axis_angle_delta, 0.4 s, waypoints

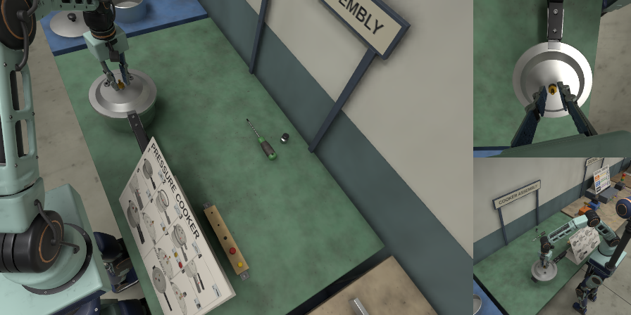R 323 475 1033, 0 -1 -100, -97 -24 0, 29. Base. Camera 246 -271 1767, 32 39 -86, 86 -49 10

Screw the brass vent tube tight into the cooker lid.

position: -0.1 0.0 0.0; rotation: 0.00 0.01 1.00 53.2
base: 0.0 0.0 0.0
